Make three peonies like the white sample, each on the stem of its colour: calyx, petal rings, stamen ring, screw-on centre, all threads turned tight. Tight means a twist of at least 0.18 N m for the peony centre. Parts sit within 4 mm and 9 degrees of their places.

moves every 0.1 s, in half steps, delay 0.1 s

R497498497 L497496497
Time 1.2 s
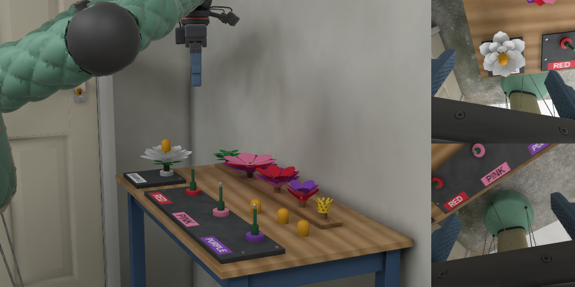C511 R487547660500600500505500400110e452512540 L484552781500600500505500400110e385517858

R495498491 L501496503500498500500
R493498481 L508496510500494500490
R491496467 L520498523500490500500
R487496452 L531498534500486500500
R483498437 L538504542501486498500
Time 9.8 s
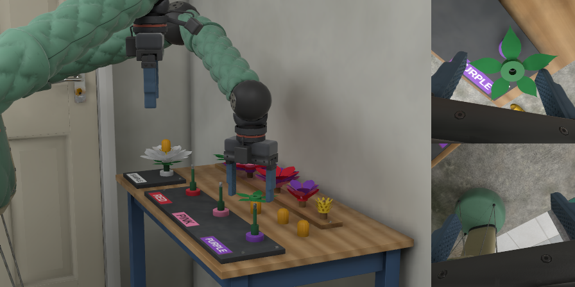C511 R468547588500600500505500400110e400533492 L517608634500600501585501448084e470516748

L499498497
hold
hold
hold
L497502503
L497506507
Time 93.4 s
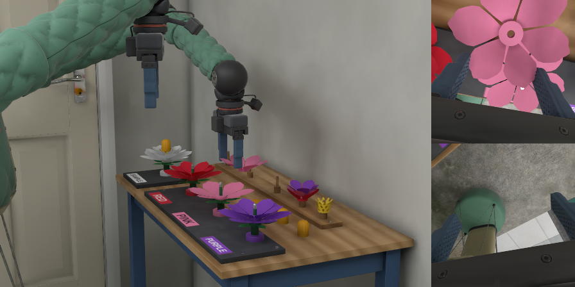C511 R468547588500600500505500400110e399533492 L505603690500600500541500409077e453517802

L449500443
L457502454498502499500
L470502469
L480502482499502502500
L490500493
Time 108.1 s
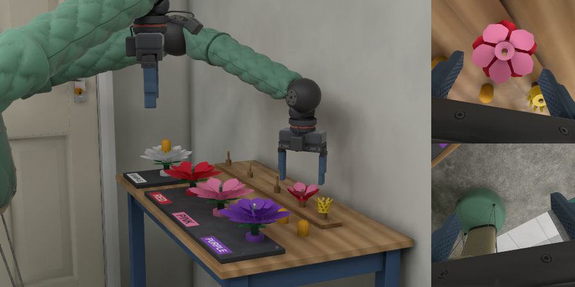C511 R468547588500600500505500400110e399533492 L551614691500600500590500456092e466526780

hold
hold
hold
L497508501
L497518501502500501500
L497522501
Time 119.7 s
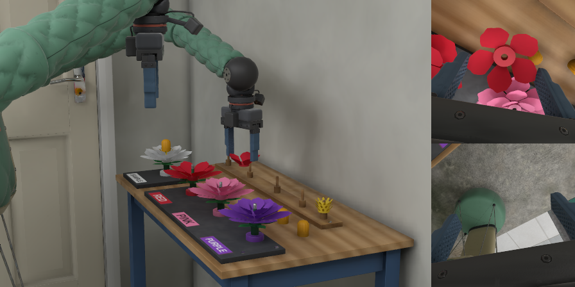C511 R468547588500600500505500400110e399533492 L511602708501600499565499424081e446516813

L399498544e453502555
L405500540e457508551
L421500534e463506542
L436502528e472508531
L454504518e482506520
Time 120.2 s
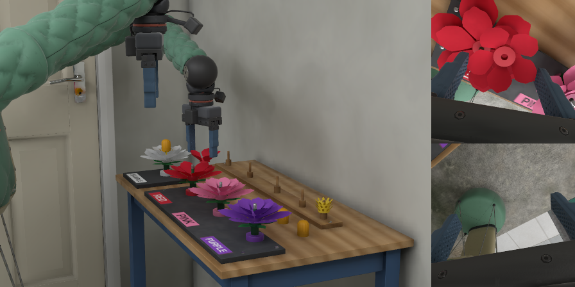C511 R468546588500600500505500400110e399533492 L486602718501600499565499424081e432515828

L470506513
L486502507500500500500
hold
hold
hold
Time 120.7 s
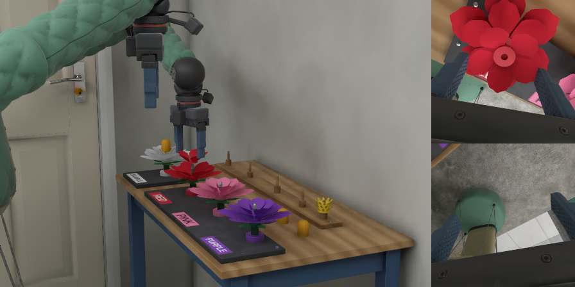C511 R468547588500600500505500400110e399534492 L480603721500600499565499424081e428516832

L499500502
L499504502
L497506501
L497508501
L497508501
L497508503
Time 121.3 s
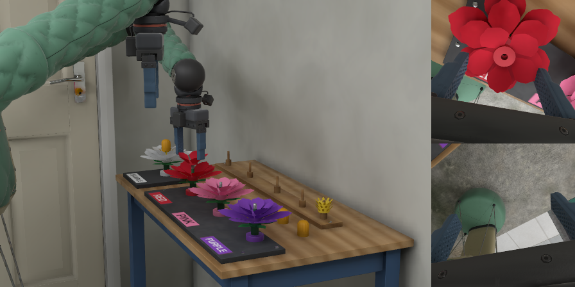C511 R468547588500600500505500400110e399533492 L480605721500600499565499424081e428517832

L497508503
L499508502
L499508502
L497508501
L497506501
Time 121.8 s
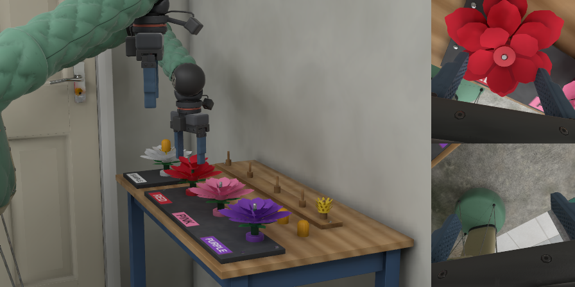C511 R468547588500600500505500400110e399533492 L480608721500600499565499424081e429518832

hold
hold
hold
L499502502497500501500
L498508504497500503500
L497510503
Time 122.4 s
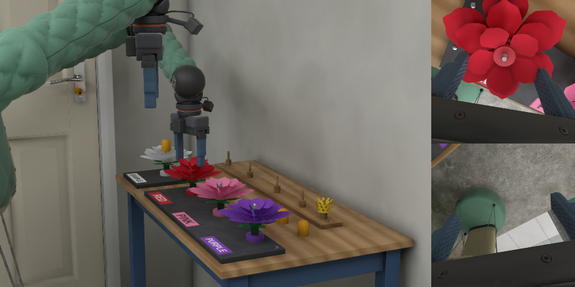C511 R468547588500600500505500400110e399533492 L480609721500600499565499424081e429519832

L497508501499500502510
L498504499500500500508
hold
hold
hold
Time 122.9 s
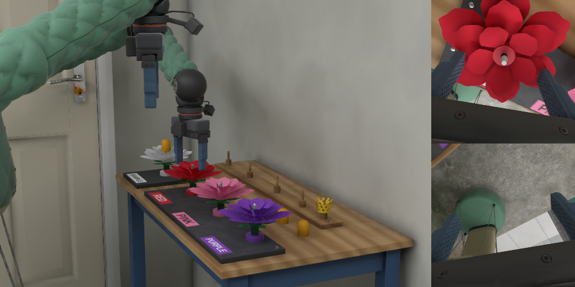C511 R468547588500600500505500400110e399534492 L480611721499600498565499424089e430520832

hold
L498490504
L499482502
L510480493
L525482485500498500465e525492474
L543488474500496500500e539490458
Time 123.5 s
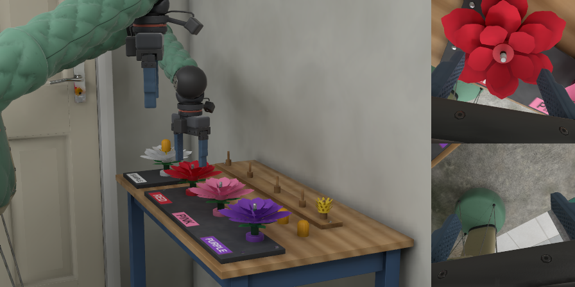C511 R468546588500600500505500400110e399533492 L481609720499600498565499424089e430519832

L559492463500496500500e550496448
L569494455500496500500e557500438
L581494449501496498500e563504430
L587494445501496498500e565504422
L589496444501496498500e564508419
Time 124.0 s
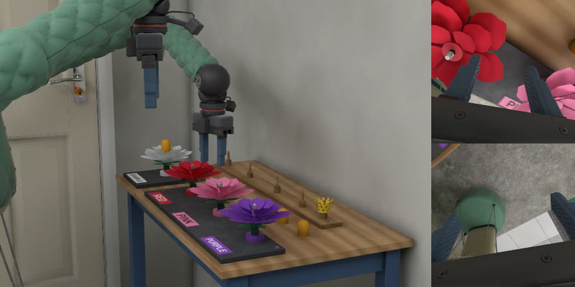C511 R468547588500600500505500400110e399533492 L497607710499600499568500427054e441517819

L589498444501494498500e562514418
L587498445e556516420
L589498444499496497500e557520414
L588500443499496497500e554524412
L588500443499496497500e553528410
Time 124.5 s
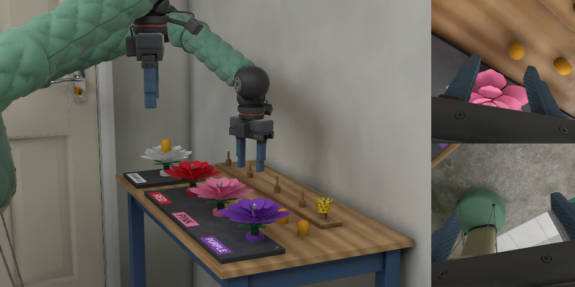C511 R468547588500600500505500400110e399533492 L524607693499600499571500430054e458520794

L590502442501496498500e551530403
L589504446501496498500e545528402
L589506444501496498500
L583510448499494497500
L575510453
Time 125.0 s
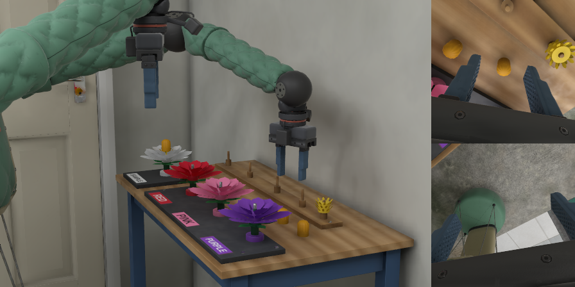C511 R468547588500600500505500400110e399533492 L546609679499600500574501433054e467524774

L563516463501496498500
L549516470501496498500e524538419
L530518483501496498500e516530441
L515514491
L504508500499498497500
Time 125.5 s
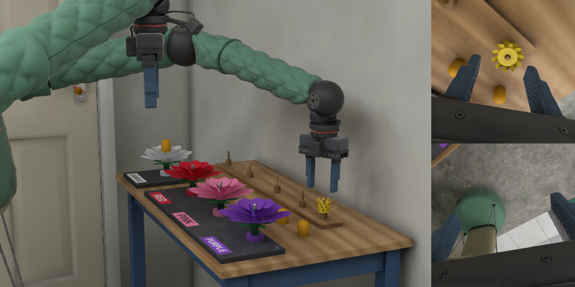C511 R468547588500600500505500400110e400533492 L562613669499600500577501436054e473532757

hold
hold
L497498501
hold
hold
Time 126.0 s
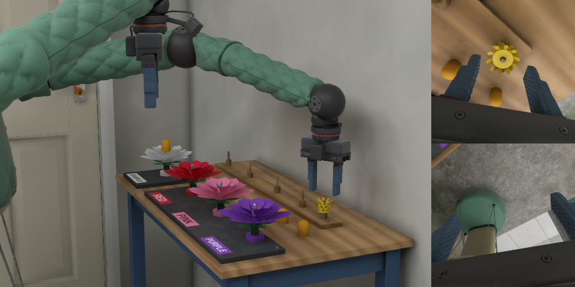C511 R468547588500600500505500400110e399533492 L562615668500600500577500436054e473533756

L497508503
L497520503
L497522503500498500500
L499516502
L499506502
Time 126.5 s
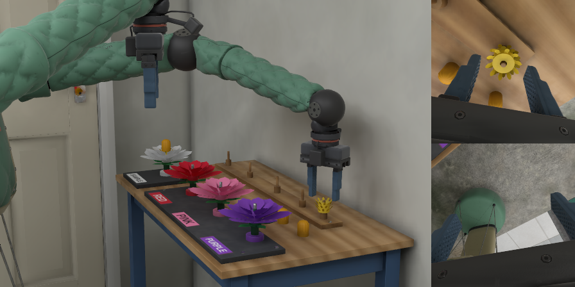C511 R468547588500600500505500400110e400533492 L562619668500600500578500437054e474536756

hold
L497496503500500500480
hold
hold
hold
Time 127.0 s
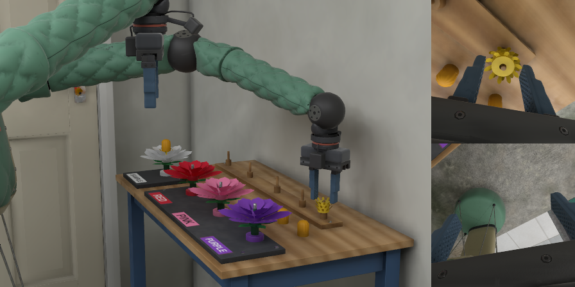C511 R468547588500600500505500400110e399533492 L562620668500600500578500437043e474536756

hold
hold
L497492501
L497486501
L497478501
L497474503
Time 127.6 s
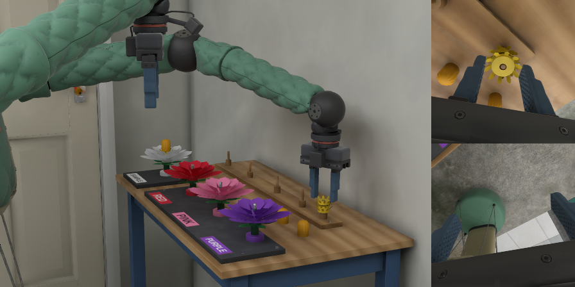C511 R468547588500600500505500400110e399533492 L562618668500600500578500437042e474535756

L493468506500502500500e499492488
L483464512
L465462524500504500500
L448464536500504500500
L430468547500504500500
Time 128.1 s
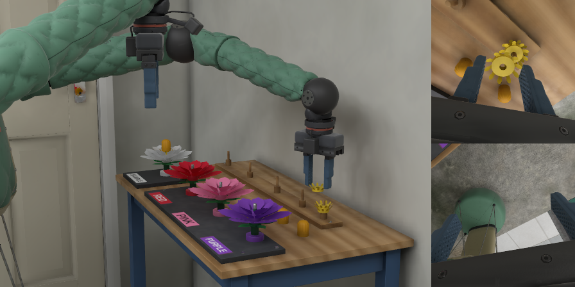C511 R468547588500600500505500400110e400533492 L557611672500600500576500435042e472530761

L417474556499504502500e475476574
L412480558499504502500e469474576
L408484561499504502500
L408488561499506502500
L407490563e463490575
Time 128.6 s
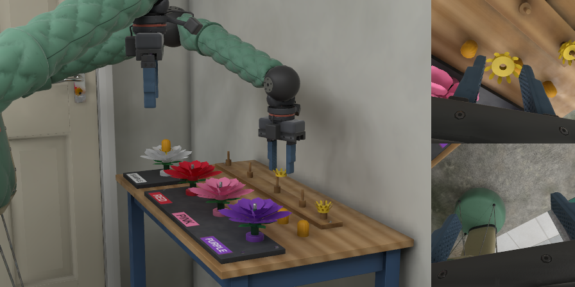C511 R468546588500600500505500400110e399533492 L536605686501600500574499432042e463520784

L405492562500504500500e460488572
L405494562500506500500e458492573
L405496562e457496570
L407498563501504503500
L407498563501504503500
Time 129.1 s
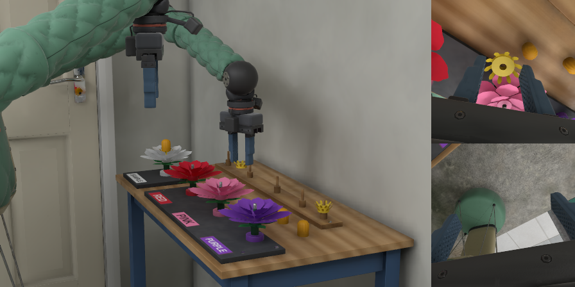C511 R468546588500600500505500400110e399533492 L511604702501600499571499429042e450516806

L408500561499506502500
L412500558499506502500e449504563
L417500556
L430500547502504501500
L446504537502506501500
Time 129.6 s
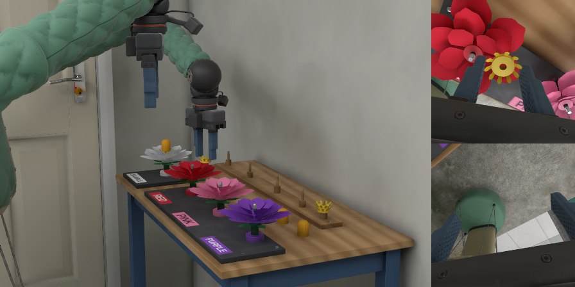C511 R468546588500600500505500400110e399534492 L487605719501600499567499426042e432516828

L461506526
L475506517499502502500
L487502509
hold
L497498501
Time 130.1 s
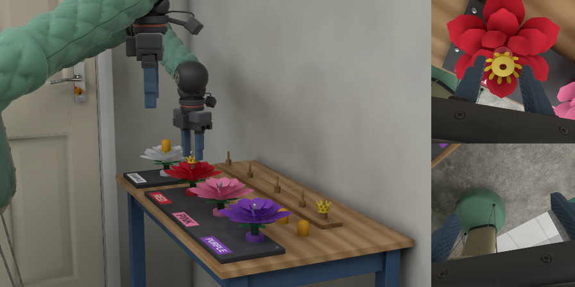C511 R468547588500600500505500400110e399534492 L481606722500600499566500425042e428518833

hold
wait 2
L498500504
L498504504
L499506502
L497508501
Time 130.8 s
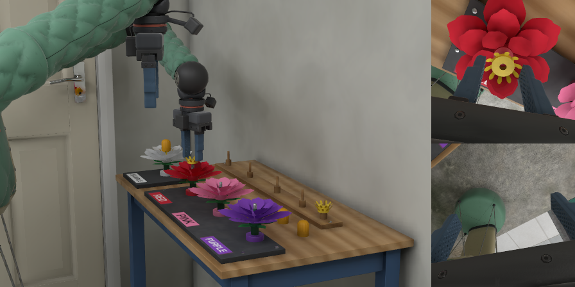C511 R468547588500600500505500400110e399534492 L481607723500600499566500425042e428519833

L497508501e510502493
L497508501
L499508502
L498508504
L497508503
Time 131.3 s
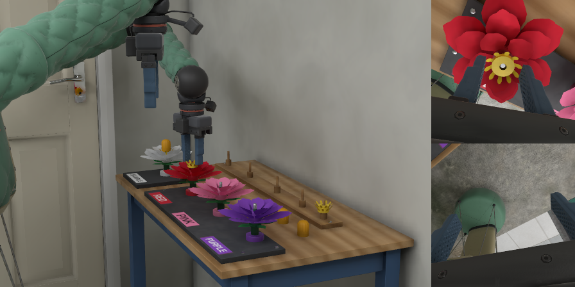C511 R468547588500600500505500400110e399533492 L481610722500600499566500425042e429519832

L497508501
L497506501
hold
hold
hold
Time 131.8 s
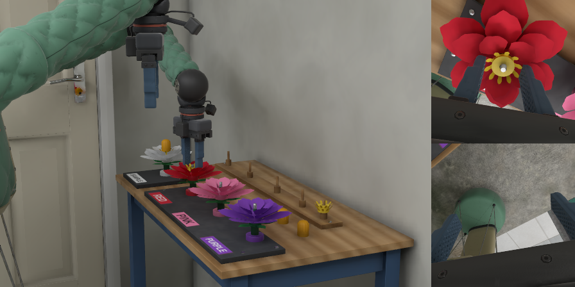C511 R468547588500600500505500400110e399533492 L481612722500600499566500425042e430520832

L499498502500500500510
L499498502500500500504
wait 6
L497500501
hold
hold
L498492504
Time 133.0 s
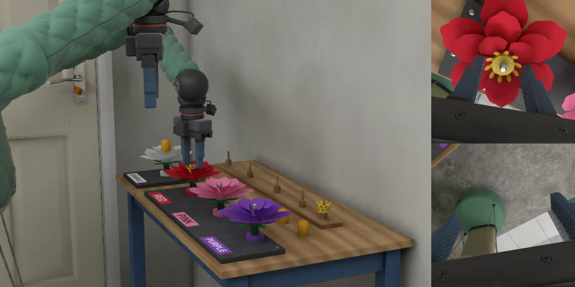C511 R468547588500600500505500400110e399533492 L481612722500600500566500425045e430520832

L499482502
L510478493500502500500
L523482484500504500508
L541488473500506500500e537494462
L557490462499506497500e548494449
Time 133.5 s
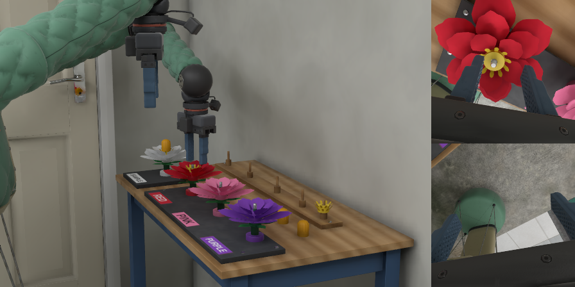C511 R468546588500600500505500400110e399533492 L485608720499600500564500423048e431519830

L571492451499506497500e558498436
L579496448500506500500e563504430
L586496443500506500500
L588496442501506498500
L586498443501506498500
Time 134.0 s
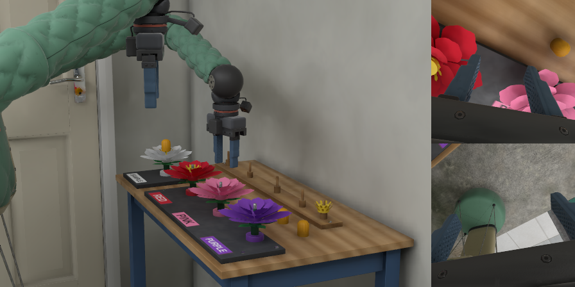C511 R468547588500600500505500400110e399533492 L506607706499600500560500420054e445517815

L586498443498506499500e558516417
L588500442498506499500
L589500440499506497500
L586502443501506498500
L588504443501506498500e551530403
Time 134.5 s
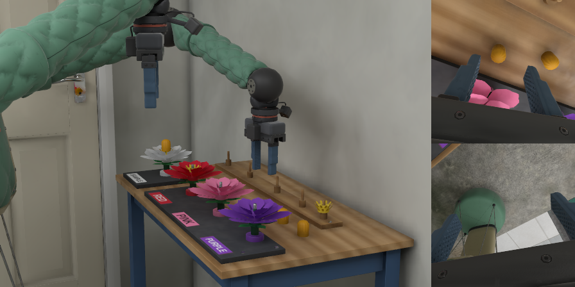C511 R468547588500600500505500400110e399533492 L530608690499600500555500417054e459521794

L588506443499506497500e545528402
L586508443499506497500
L582512445499506497500
L575516451501506498500
L562520460501506498500
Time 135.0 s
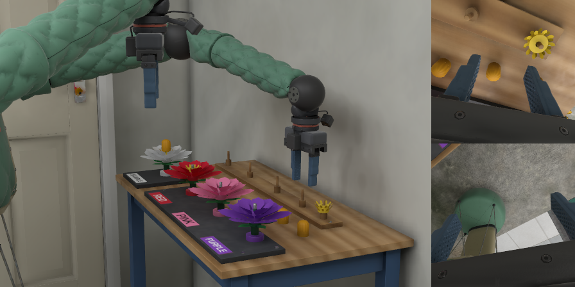C511 R468547588500600500505500400110e399533492 L553611674499600500550500414054e470528770

L545524470499506497500e520538428
L526522486499506497500
L511518494
L503510499501502498500
hold
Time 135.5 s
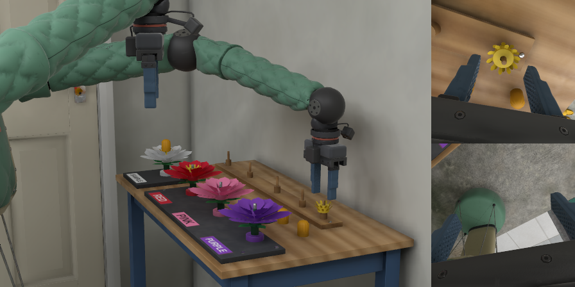C511 R468547588500600500505500400110e400533492 L562617668500600500546500411054e474535757

L499496502
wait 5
L497496503
L497494503
hold
hold
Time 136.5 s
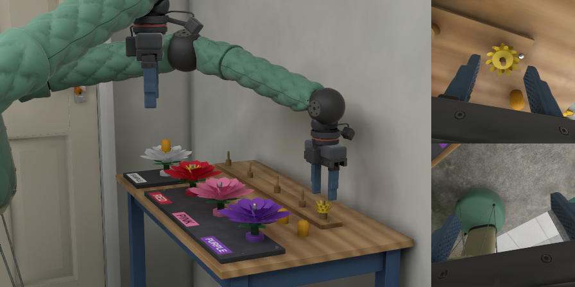C511 R468547588500600500505500400110e400533492 L562617668500600500546500411054e474535757

hold
L497510503
L497520503
L498522504
L499516502
